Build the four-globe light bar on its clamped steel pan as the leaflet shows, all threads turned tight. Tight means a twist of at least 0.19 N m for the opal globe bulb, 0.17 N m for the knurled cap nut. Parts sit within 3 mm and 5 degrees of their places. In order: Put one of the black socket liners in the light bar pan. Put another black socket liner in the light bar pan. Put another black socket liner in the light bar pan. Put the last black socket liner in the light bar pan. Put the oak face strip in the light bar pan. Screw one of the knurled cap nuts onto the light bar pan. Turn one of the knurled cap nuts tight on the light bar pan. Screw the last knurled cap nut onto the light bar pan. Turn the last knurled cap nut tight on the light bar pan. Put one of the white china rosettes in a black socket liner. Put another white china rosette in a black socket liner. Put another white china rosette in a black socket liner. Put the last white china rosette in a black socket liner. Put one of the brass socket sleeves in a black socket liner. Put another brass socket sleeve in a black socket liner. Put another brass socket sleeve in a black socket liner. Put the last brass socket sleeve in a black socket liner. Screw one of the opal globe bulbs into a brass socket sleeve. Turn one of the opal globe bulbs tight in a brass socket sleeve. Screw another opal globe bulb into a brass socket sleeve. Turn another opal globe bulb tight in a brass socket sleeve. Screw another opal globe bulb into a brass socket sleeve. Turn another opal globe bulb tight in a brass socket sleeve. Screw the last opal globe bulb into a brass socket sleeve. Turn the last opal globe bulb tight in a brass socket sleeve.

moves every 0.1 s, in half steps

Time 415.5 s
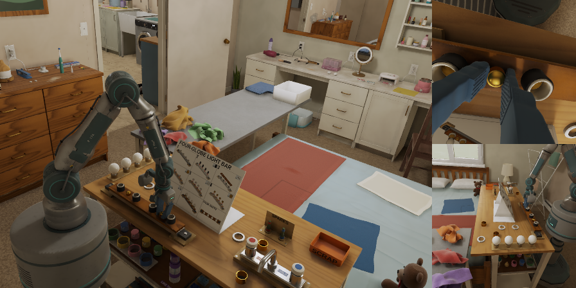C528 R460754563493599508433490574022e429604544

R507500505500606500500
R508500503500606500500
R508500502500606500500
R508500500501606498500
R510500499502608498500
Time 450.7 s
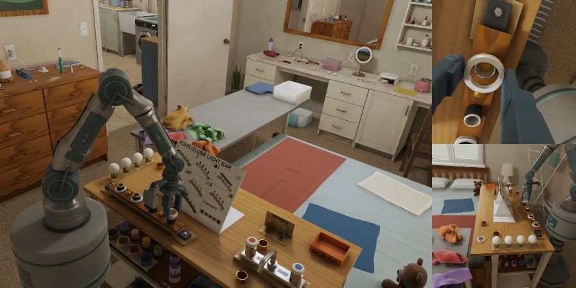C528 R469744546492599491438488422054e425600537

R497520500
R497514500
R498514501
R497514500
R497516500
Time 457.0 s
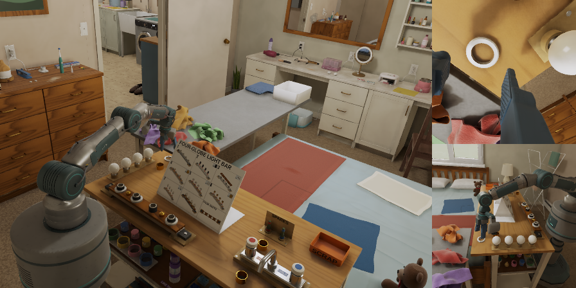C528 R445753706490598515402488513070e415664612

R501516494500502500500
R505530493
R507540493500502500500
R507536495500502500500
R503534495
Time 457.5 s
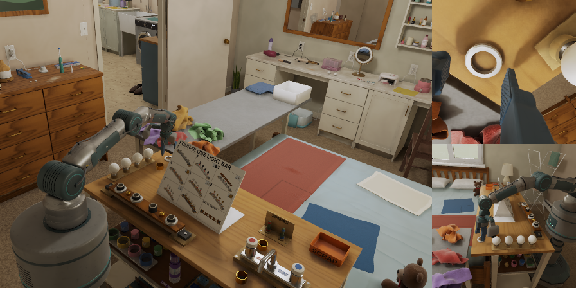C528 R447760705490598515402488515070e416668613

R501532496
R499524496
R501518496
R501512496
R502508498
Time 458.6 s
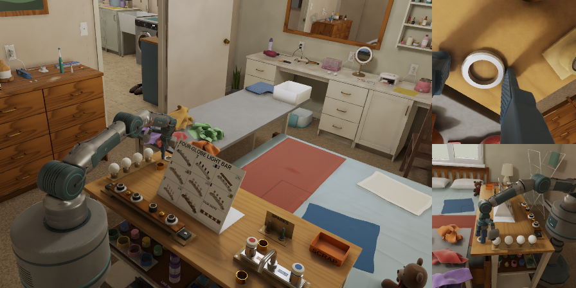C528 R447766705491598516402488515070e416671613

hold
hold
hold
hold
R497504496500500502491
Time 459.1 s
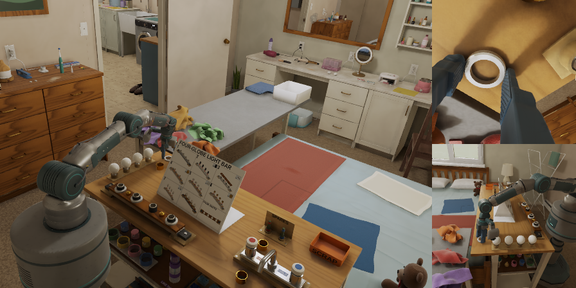C528 R447765705491598516402489515054e416670613

hold
hold
hold
R498508498498500502504
hold
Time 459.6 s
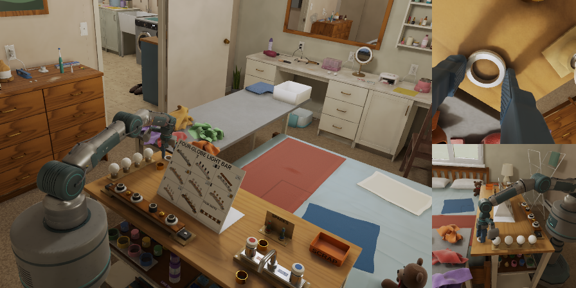C528 R448764705492599515402490516052e416670613

hold
hold
R495510497503498504518
hold
hold
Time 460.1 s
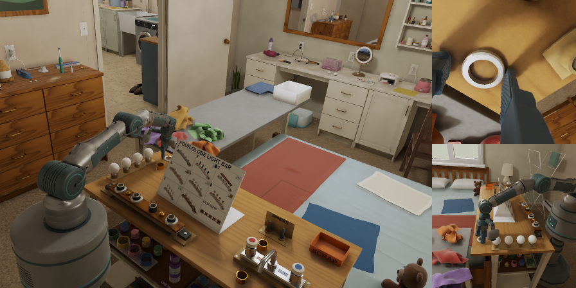C528 R447766705491598516402489515070e416671613

R499500496500500502500
R497488496
R495464497
R496442499500502500500
R498440498500506500500
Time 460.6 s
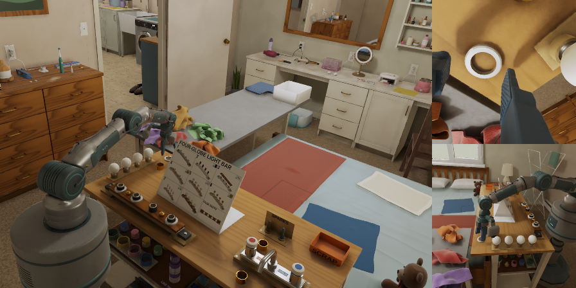C528 R447758706490598516402488516070e415667613

R500456500500514500500
R503478504500524500500
R505498503500524500500
R502502501500514500500
hold
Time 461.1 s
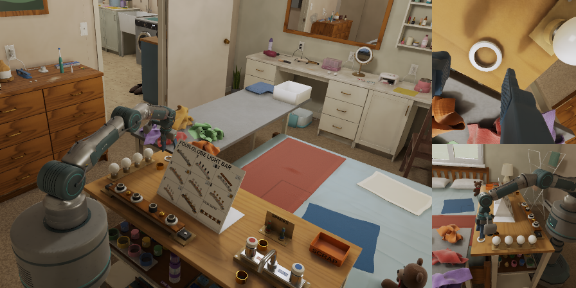C528 R447754707493598517405488530070e415664612

R499500498
hold
hold
R499512496
R499526496500502500500
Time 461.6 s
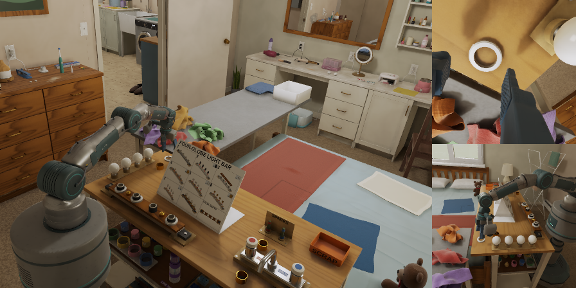C528 R447755707493598517405488530070e415664612

R499534496
R499532498502502499500
R499532498502502499500
R499532496
R501526497
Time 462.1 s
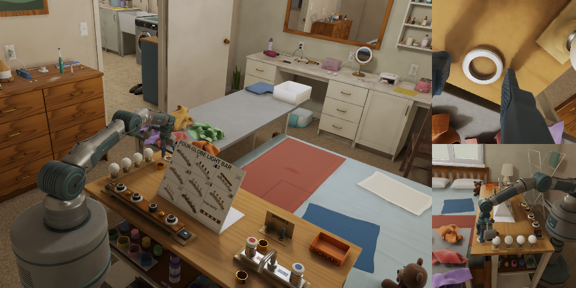C528 R447763707493598517406488532070e415669613

R501516497
R501510497
R501508496
hold
hold
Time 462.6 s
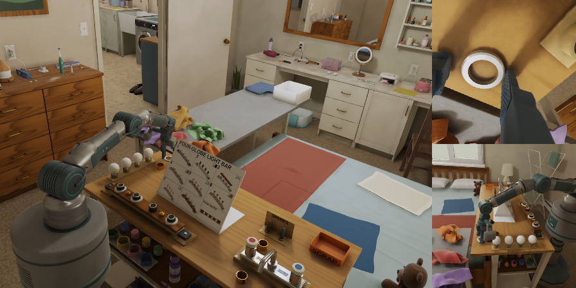C528 R448766707493598517406488532070e415671613

hold
R499500498500500500478
hold
hold
hold
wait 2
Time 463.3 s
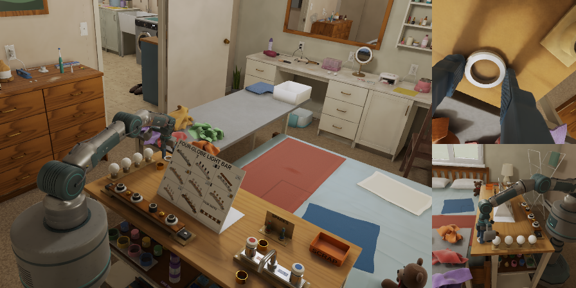C528 R448765707494598517406489532054e415671613

R499502496501500502492
hold
hold
R497484492
R497464486500496500500
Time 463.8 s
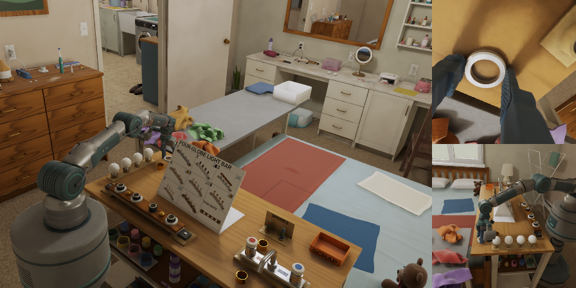C528 R448765707493598517406488532054e415670613

R496446463500486500500
R491448436500476500500
R485450404500466500500
R483456385498458500500
R480460373498456500500
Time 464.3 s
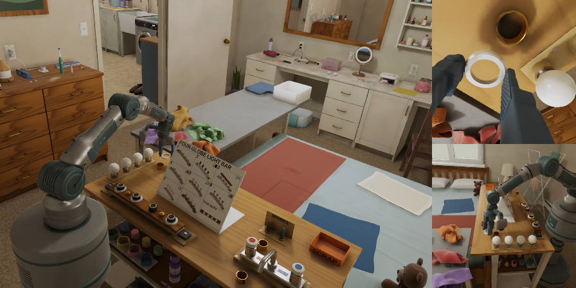C528 R445753692490598516402488513054e415643604

R478466370498456500500
R476470367498456500500
R476474367496456500500
R478478366496456501500
R480478367498456502500
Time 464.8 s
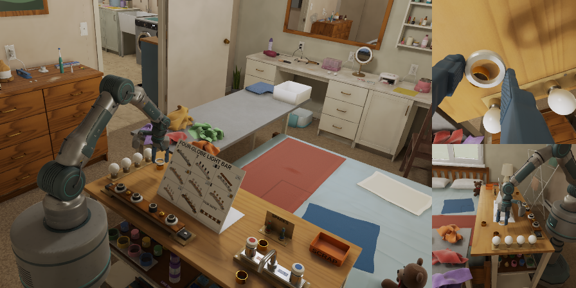C528 R439745657485598511405489472054e413619587

R482478366498454501500
R483478366498454499500
R489480365496456498500
R497482363496460500500
R506486365497468501500
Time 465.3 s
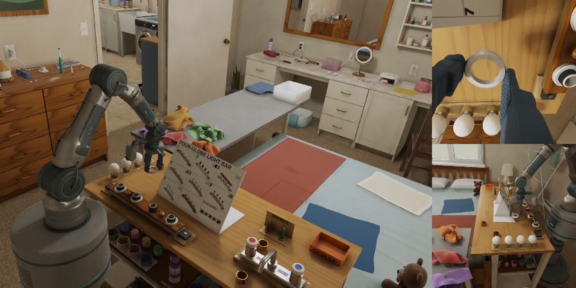C528 R436739623482598504422489438054e410605569

R514490364497474500500
R521492365497480500500
R525492365497484500500
R529492366497486500500
R531494368499488499500
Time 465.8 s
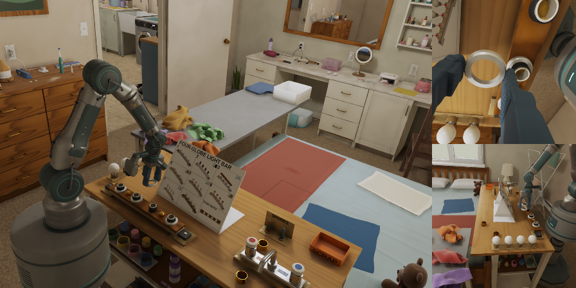C528 R440736589481598501434488426054e410597552

R530498378497490497500
R526500390496492498500
R519506418496494498500
R515512443497496500500
R509510472
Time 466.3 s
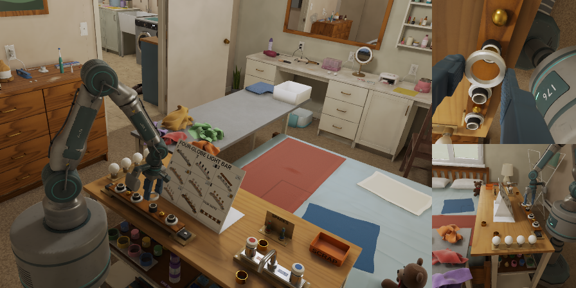C528 R446737565482598500439488422054e412594541

R504506489
hold
hold
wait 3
R497502502
hold
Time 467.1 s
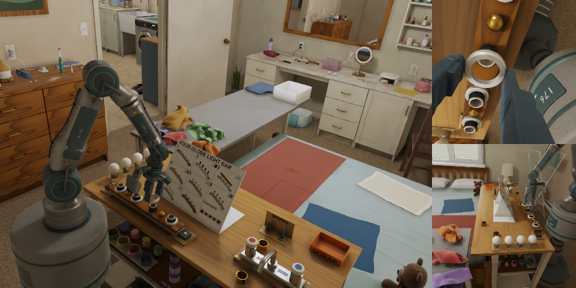C528 R446737564482598499439488422054e412595541

hold
hold
R499514498
R499526498
R497534500500502500500
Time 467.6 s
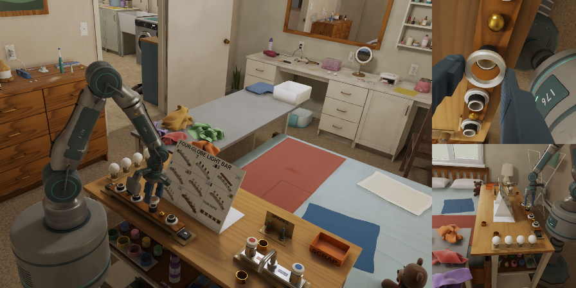C528 R446740565481598499439488422054e414596542

R497530500
R497526500
R499520498
R499516498
R499514498
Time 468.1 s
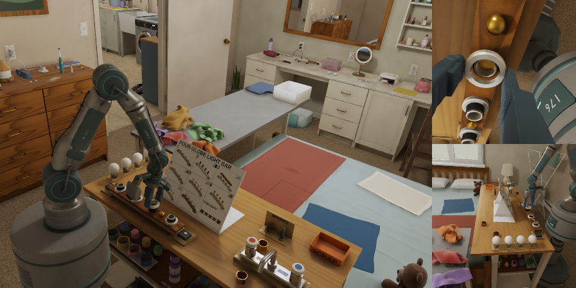C528 R446746565482598499438488422054e419598545

R497514500
R497516500
R497518500
R499520498
R499520498
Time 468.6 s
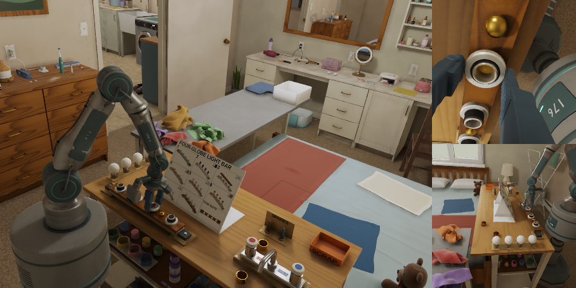C528 R446750565482598499438488422054e422601546

R499520498
R499518498
R500512500
R497508500
R497506500
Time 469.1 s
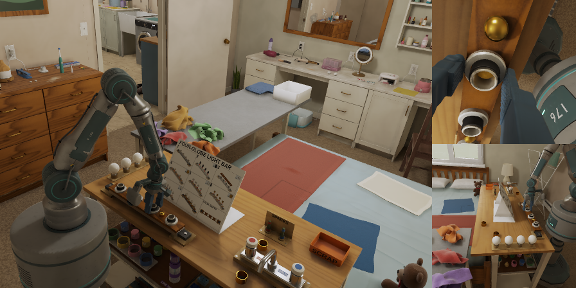C528 R446753565482598499438488422054e425603548

hold
hold
R499502498500500500510
hold
hold
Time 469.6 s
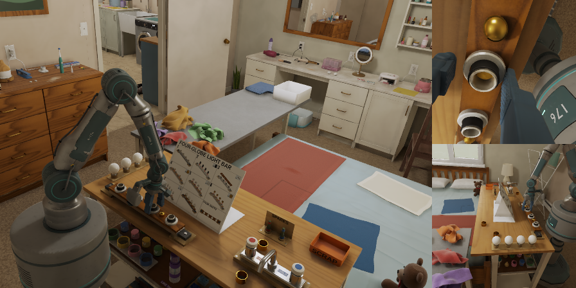C528 R446754565482598499438488422064e426603548

hold
R497498500
R496478498
R493458495
R493448501
R493450513
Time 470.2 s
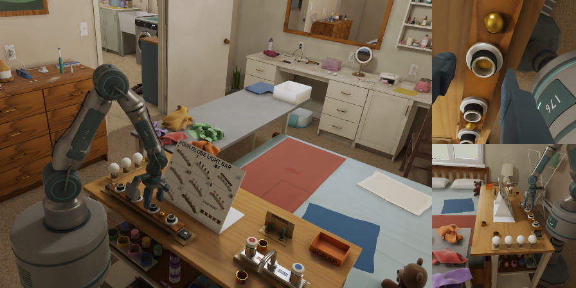C528 R445745565482598499438488422064e419599545

R488462543500496500500
R481474572500494497500
R476488604502490496500
R472496623501488494500
R470504633501486494500
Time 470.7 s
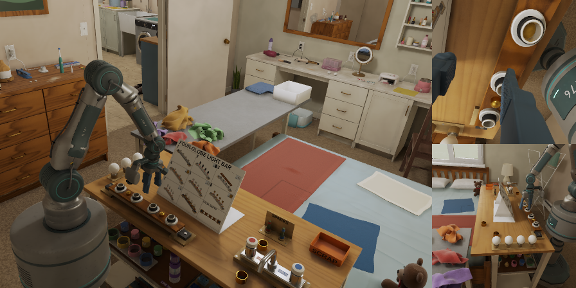C528 R440740587485599497444489418064e411597552

R472510636503488493500
R476512637504492492500
R483514637505498492500
R490516638505502492500
R494518638505506492500
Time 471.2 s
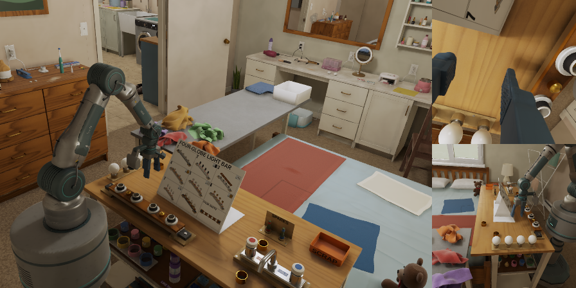C528 R436743618492600497447493416064e408605571

R497520639505508492500
R502522639505510492500
R506524638503510493500
R509524637503510493500
R512524627504508495500
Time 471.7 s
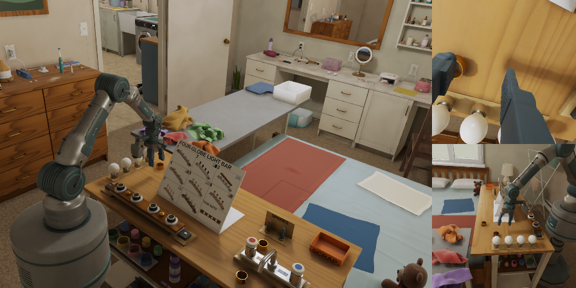C528 R437748653498600499440497420064e408620590

R511524612504506495500
R509524581
R507524555503502498500
R505518526
hold
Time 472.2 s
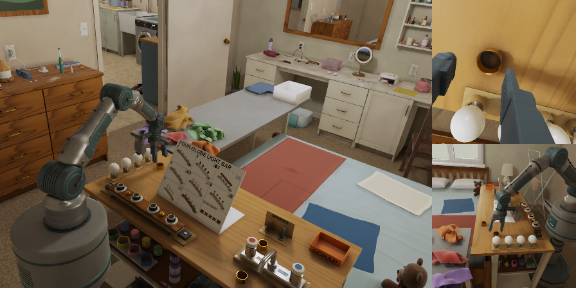C528 R439753673500600500438500422064e408634601

hold
hold
hold
hold
R502500496
hold
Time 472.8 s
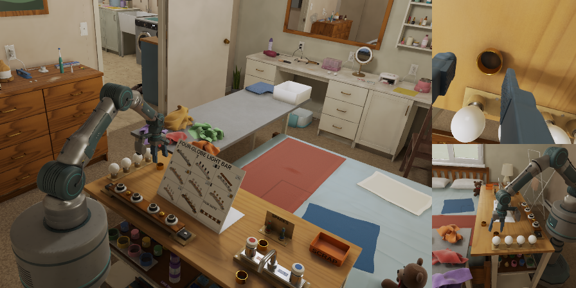C528 R439753672500600500438500422064e409633601

hold
hold
R503514498
R505526496
R506534495
R505532496
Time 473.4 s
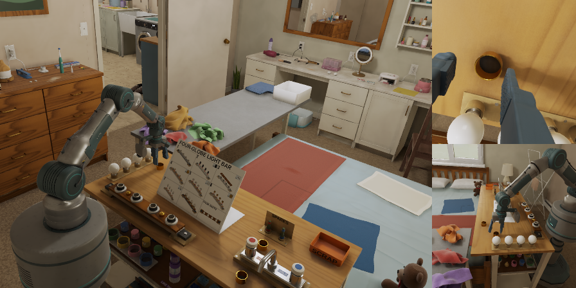C528 R440756672500600500438500422064e410636602

R503532498
R502532499
R500528497
R502518499
R502510499
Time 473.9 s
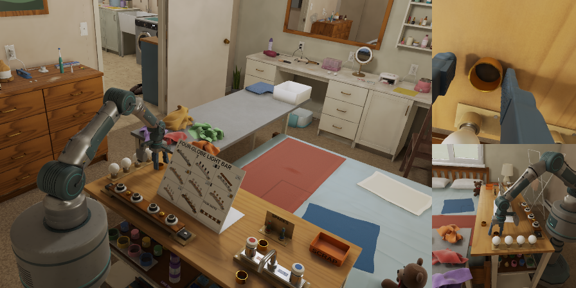C528 R441764672500600500438500422064e411640604

R501508502
hold
hold
hold
R500500497500500500472
R500500497
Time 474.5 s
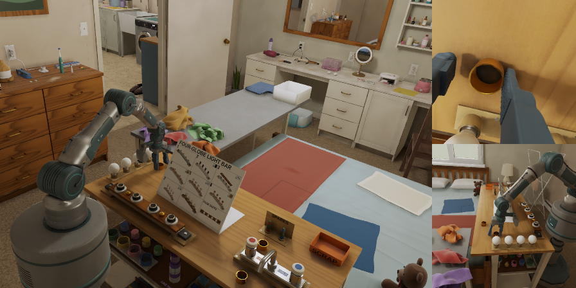C528 R441765672500600500438500422064e411641604

hold
hold
hold
hold
R500500497500500500492
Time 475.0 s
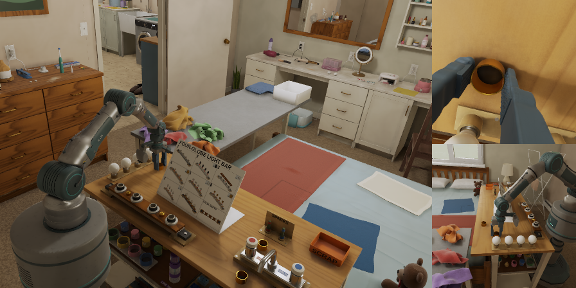C528 R441765672500600500438500422041e411641604

hold
hold
R496480495
R493460488
R481452464
R469460435
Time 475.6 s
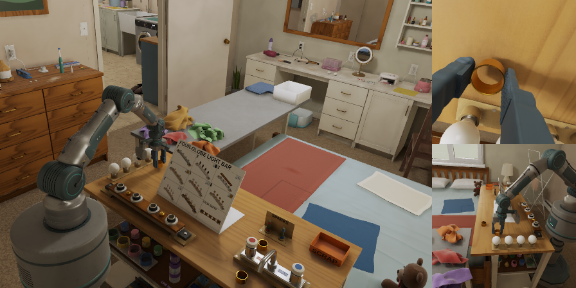C528 R440759670500600500438500422041e410635601

R452462408
R443460389
R437460379
R438460376
R438462376
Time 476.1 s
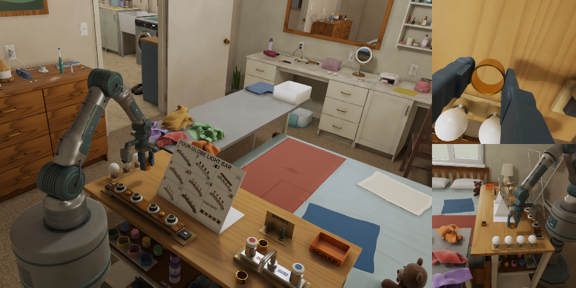C528 R427750646501600501438501422041e401613585

R438462376
R438462376
R438462376
R441466383
R446472397
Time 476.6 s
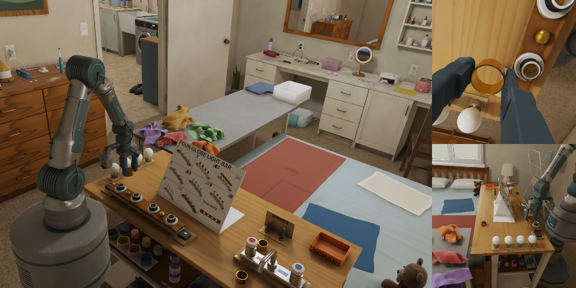C528 R410739613501600501438501422041e391596563

R459484423
R472498445
R486504473
R496504488
R499502498
